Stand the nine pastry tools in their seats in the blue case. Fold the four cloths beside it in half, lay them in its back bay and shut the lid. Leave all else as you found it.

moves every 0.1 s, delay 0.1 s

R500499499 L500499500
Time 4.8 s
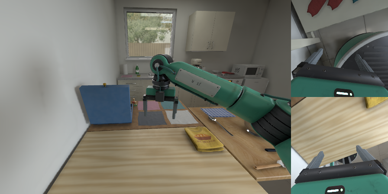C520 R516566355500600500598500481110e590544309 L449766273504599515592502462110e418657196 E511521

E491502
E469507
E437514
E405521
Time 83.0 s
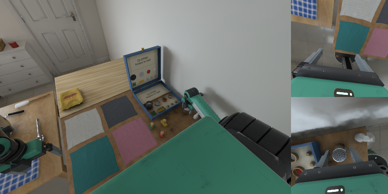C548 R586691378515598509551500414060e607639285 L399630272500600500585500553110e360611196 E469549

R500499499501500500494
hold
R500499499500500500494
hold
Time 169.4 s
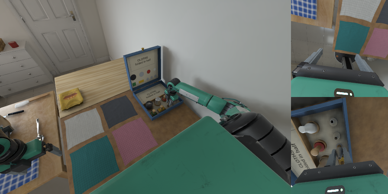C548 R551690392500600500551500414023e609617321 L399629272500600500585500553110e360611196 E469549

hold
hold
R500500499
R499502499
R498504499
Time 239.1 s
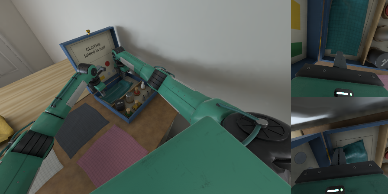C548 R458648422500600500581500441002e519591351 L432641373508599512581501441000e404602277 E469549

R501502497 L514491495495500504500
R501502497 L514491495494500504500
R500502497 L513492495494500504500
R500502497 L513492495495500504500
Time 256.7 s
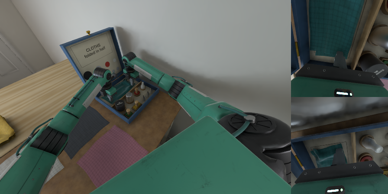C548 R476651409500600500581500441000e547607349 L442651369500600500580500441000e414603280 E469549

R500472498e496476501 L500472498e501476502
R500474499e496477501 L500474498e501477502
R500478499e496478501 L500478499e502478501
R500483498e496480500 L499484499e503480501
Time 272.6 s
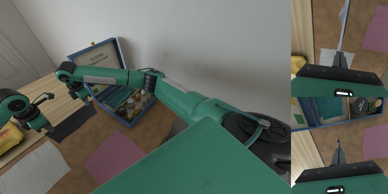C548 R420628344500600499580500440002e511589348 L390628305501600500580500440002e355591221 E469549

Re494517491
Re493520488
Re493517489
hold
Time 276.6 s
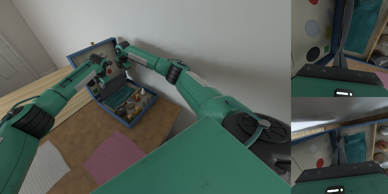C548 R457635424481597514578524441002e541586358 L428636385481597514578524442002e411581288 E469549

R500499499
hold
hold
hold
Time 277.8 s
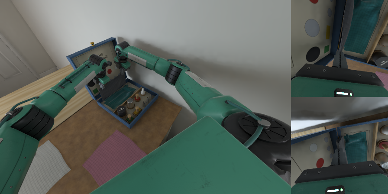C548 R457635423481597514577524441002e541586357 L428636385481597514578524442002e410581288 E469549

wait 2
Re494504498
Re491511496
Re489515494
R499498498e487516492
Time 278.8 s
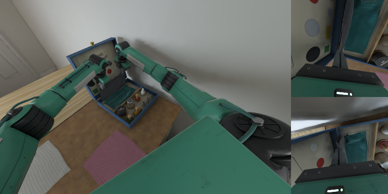C548 R457635423481597514578524441002e535597353 L427636385481597514578524442002e410581288 E469549

hold
hold
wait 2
R501501498 L500501497
R502503497 L502503496
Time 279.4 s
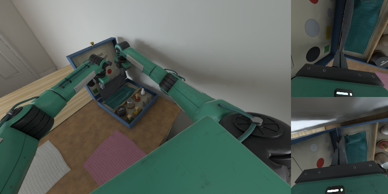C548 R457635423481597514578524441002e534597352 L428636385481597514578524442002e410581288 E469549

R503506495 L504505496
R505508495500501501500 L505507495
R506510494 L506509494
R507511493 L506510493
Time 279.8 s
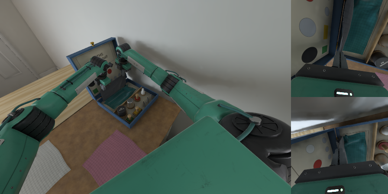C548 R458638422481597514577524441002e537600352 L429638384481597514578524442002e410583287 E469549

R507510493 L507511492
R508510493 L508511492
R508510493500500499500 L508510493499500499500
R508510492 L508510493
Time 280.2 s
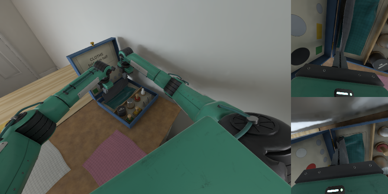C548 R462644420481597514577524441002e542605350 L433644381481597514578524442002e410587286 E469549

R508510492499500499500 L508510492
R508509493 L508509492500500499500
R508509493 L508509493
R508510492500500499500e503508496 L508510492499500499500
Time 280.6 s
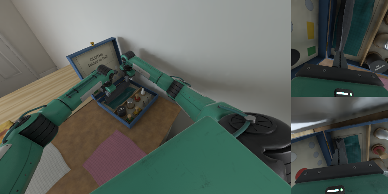C548 R465648417482597513577522440002e545607349 L436648379482597513578522441002e410590285 E469549

R509510492499500499500e502509495 L509510492
R508510492499500499500e503506497 L508509493500500499500
R508509493499500499500e504504498 L508510493500501498500
R509510492499500498500 L508510492499500498500
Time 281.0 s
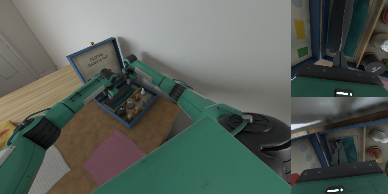C548 R469653414483598512577521440002e548610347 L440653376483598512578521441002e411593284 E469549

R509510492499500498500 L508510492498500499500
R508509493499500498500 L508510492499500499500
R508510493499500498500 L508510492499500498500
R508510492498500498500 L508510493498500497500
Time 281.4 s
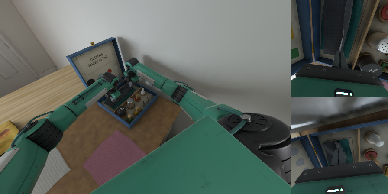C548 R473658412486598511578518440002e552613346 L444658373485598511578518441002e411596283 E469549

R507509493498500498500 L507509493
R507507494 L506508493499500498500
R506506495500500499500 L505506494
R504505495499500499500 L505504496
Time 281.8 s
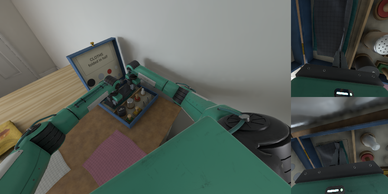C548 R476663409488599508578514440002e554614345 L447663371489599508579514440002e412599282 E469549

R502503496499500499500 L503502497500500499500
R501501497 L502501497
R501499498
L500500498
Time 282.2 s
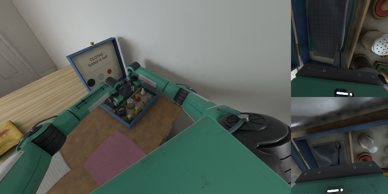C548 R477665408490599507579513439002e555615344 L448665370490599508579513440002e413600282 E469549

hold
hold
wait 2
R499499499500500500513 L500499499500500500513
hold
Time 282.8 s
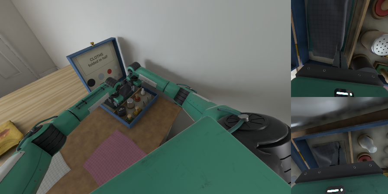C548 R477665408490599507579513439008e555615344 L448665370490599508579513440006e413601282 E469549

hold
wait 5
R501498498500500499500 L500498498
R503498497 L502498497499500499500
R503497496499500498500 L503497496498500498500
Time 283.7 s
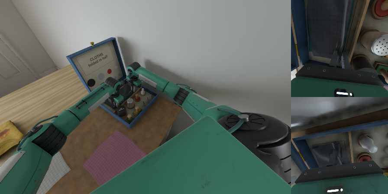C548 R478665408490599507579512439015e555615344 L449665369490599508579512440015e413600282 E469549

R504496496 L504496496
R504494496499500498500 L504495496499500498500
R504493495499500498500 L504493495499500498500
R503491496499500498500 L503491495499500498500
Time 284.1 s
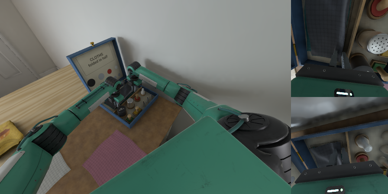C548 R479663406493600505579509439015e556614345 L450663368493600505579508440015e413600282 E469549

R504490496498500498500 L503490496499500498500
R502486498498500498500 L501487497498500498500
R499482500498500497500e489494504 L498482499498500498500
R495478502498500497500 L495477502498500497500
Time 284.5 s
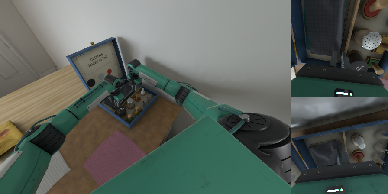C548 R481658406496600503579505439015e554612347 L451659367496600503580505440015e412599282 E469549

R493476502498500497500 L493476503498500497500
R493478502 L494479503499500498500
R495483502 L495484502
R498489501 L497490500
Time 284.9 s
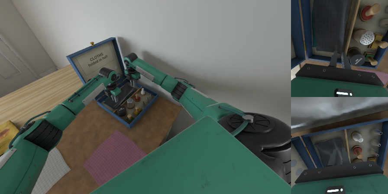C548 R478649407499600500579501439015e550607349 L449649369500600501580501440015e411594284 E469549

hold
L499498499
Le501495502
hold
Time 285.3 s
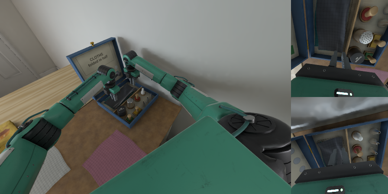C548 R478648408499600500579501439015e550607350 L449648369500600501580501440015e410593284 E469549

hold
hold
R499496499 L500497498
R499490499e494491500 L500490498e503491501
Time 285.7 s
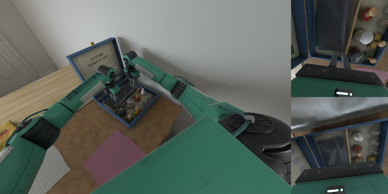C548 R478648408499600500579501439015e550607350 L448648369500600501580501440015e410593284 E469549

R500481499e495482500 L500482499e504482502
R500475498e496477501 L500476498e504477502
R500474498e496476501 L500474498e503477502
R500476499e496476501 L500475499e503477502
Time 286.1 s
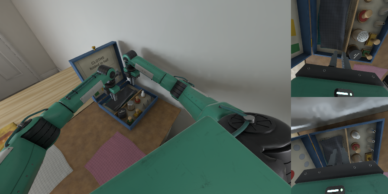C548 R478647408499600500579501439015e549607350 L448647370500600501580501440015e410593284 E469549

R500481499e496478500 L500481499e503479501
R500488498e496486500 L500489498e503486501
hold
hold
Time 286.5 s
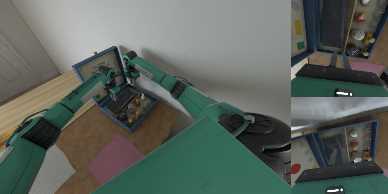C548 R478648408499600500579501439015e549607349 L449648369500600501580501440015e410593284 E469549

hold
hold
hold
R498500489501500501505 L497499489500500500504
R496502479501500502513 L495501478500500499513
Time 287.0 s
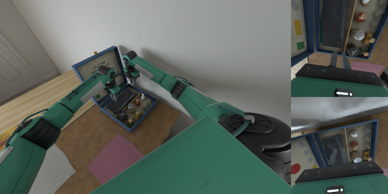C548 R477648407499600501579501439018e550608349 L449648369500600501580501440015e409594283 E469549

R493503468502499502500 L493503467
R492503462503499503509 L492504460499500500508
R492505459503500504500 L491505458499500500500
R493505459503500504500e510519486 L492505458499500499500
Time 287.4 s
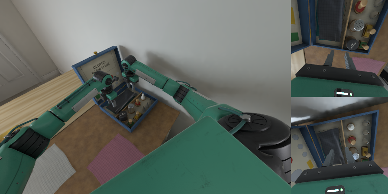C548 R475650393495600504580507440037e557615344 L446650355500600500580500440036e396601273 E469549

R494505459 L494505458
R496505458500500501500e509509492 L496506458
R497506458e511503497 L497506458
R499506458 L498505458499500500503
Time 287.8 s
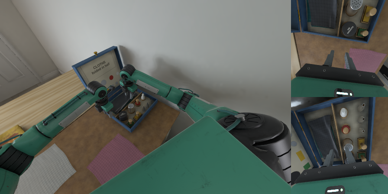C548 R472652378492599507579510440037e561620341 L443652339501600500580499440036e388605264 E469549

R499505458 L498506457
R499505458e505506494 L498506458
R498505458e505501498 L498506458
R499506458e503504496 L498505458
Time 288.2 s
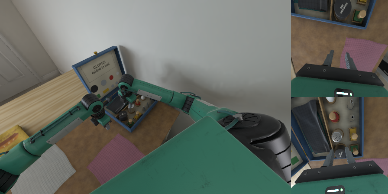C548 R472655358492599507579511440037e565622338 L442655319501600500580499440039e379611250 E469549

R499506458e501506495 L499506458e484504473
R498506458e500501500 L499506458500500500500
R498506458e498502499 L498505458
R499506459e496507494 L499506458
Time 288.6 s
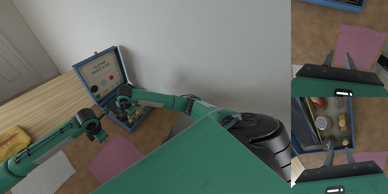C548 R471658340492599507579511440037e566624337 L442658300501600500580499440039e372613237 E469549

R500506458e496503498 L500506459
R501507458e495500501 L501507459
R505508460499500498500e495497503 L503509460
R508511461497500496500e494500500 L507512461
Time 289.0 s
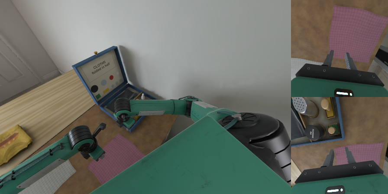C548 R471661324492599507579511440037e565625336 L442660285501600500580499440039e369615228 E469549

R511514463496500495500 L510514463
R513516465496500495500e497506495 L512516466
R511518472497500496500e498500501 L511518473
R507520481498500498500e500501499 L507520482
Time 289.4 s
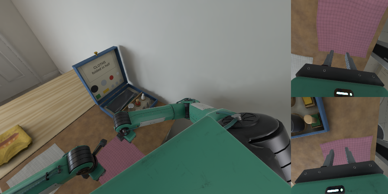C548 R476669306499600502580502440037e563626336 L446668267501600500580499440039e369620216 E469549

R504519491498500499500 L504519491
R502516497 L502516497
R501509499 L501509499
hold
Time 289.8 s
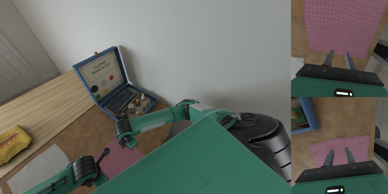C548 R477676302501600499580499439037e563628334 L447676264501600499580499440039e370621213 E469549

hold
hold
R500499500
R500499501
R500500501 L501500501
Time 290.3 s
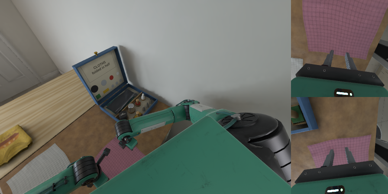C548 R477677303501600499580499440037e564628334 L447676264501600499580499440039e370622213 E469549

hold
hold
hold
R501502499 L500502499
R501506499 L501506500
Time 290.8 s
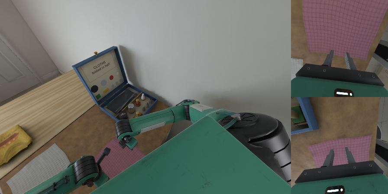C548 R477677303501600499580499439037e564628334 L447676264501600499580499440039e370622213 E469549

R501510500 L501510500
R501512500 L501512499
R501512500 L502512499
R501510499 L502511499
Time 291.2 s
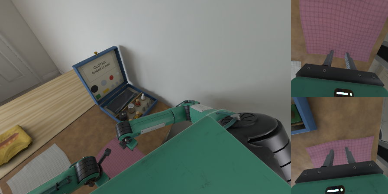C548 R477682303501600499580499439037e564629333 L447681264501600499580499440039e371623212 E469549

R501508499 L501508500
R501506499 L501505500
hold
L500500499
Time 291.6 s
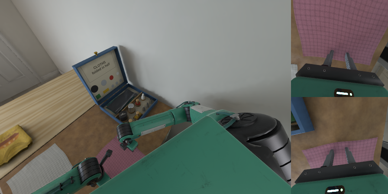C548 R477685303501600499580499439037e565629332 L448685264501600499580499440039e372624212 E469549

hold
hold
hold
R500501500 L501501500
R500502500 L501502500
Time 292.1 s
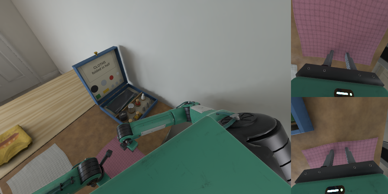C548 R477686303501600499580499439037e565629332 L448685264501600499580499440039e372624212 E469549

R500502499 L500502499
R501503499 L500502499
L500503499
L501503499500500500497
